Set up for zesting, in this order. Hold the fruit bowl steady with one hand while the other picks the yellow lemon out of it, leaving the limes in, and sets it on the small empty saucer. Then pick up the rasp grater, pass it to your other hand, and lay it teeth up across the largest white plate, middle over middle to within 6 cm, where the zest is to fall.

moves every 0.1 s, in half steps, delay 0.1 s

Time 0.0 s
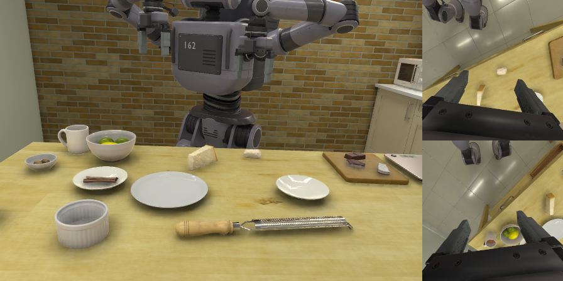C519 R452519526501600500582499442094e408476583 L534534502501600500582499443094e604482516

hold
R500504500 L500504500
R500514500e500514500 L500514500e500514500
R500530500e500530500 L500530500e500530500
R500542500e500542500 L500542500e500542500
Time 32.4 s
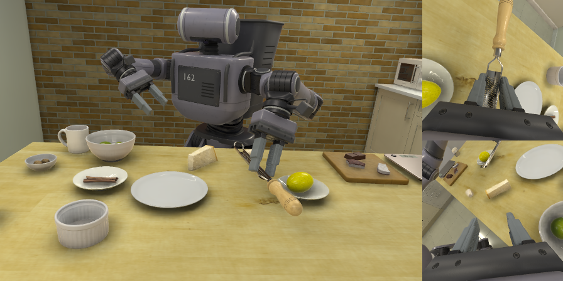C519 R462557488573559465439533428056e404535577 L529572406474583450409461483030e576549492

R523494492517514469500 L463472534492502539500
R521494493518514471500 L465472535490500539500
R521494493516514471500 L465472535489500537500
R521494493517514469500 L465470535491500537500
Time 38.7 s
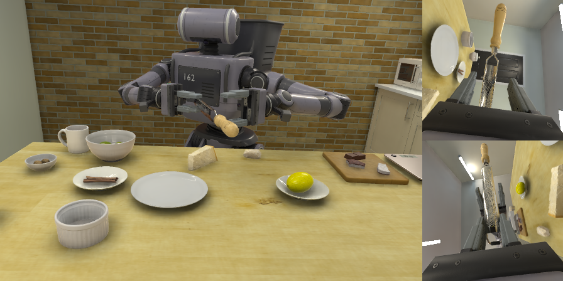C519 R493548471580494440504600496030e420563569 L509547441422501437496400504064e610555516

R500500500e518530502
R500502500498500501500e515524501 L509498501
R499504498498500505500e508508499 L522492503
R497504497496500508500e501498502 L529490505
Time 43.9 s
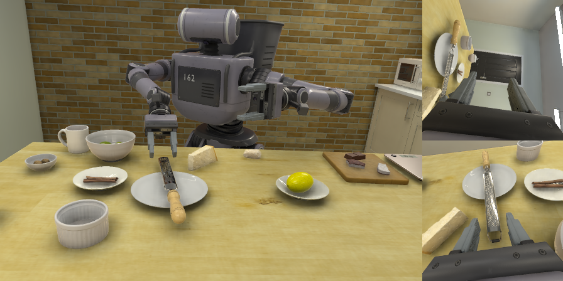C519 R470581456520557420403500476054e426540564 L519542442422501438496400504064e616551523

R493436530
R491428537
R491424541
R493436536
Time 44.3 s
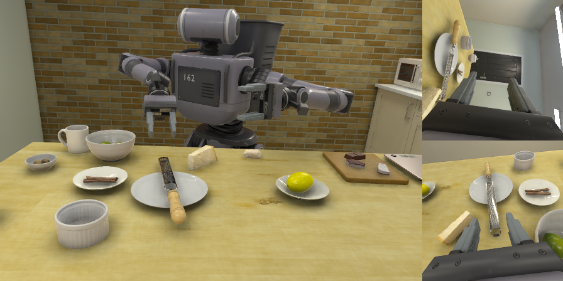C519 R468566464520557420403500476054e418530568 L519542442422501438496400504064e616551523

R494456525
R496478512
hold
hold
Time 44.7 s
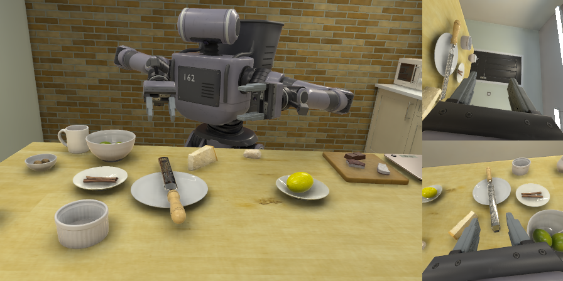C519 R467560467520557420403500476054e415526571 L519542442422501438496400504064e616551523

hold
hold
hold
hold
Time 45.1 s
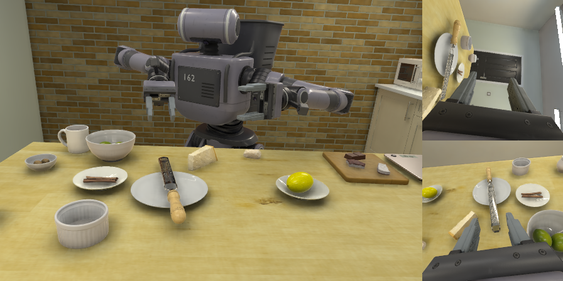C519 R467560467520557420403500476054e415526571 L519542442422501438495400504064e616551523

hold
hold
hold
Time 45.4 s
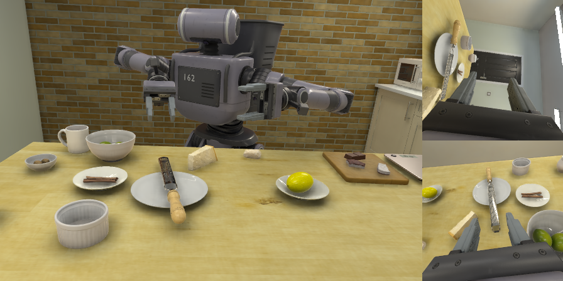C519 R467560467520557420403500476054e415526571 L519542442422501438496400504064e616551523

hold
hold
hold
hold
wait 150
done
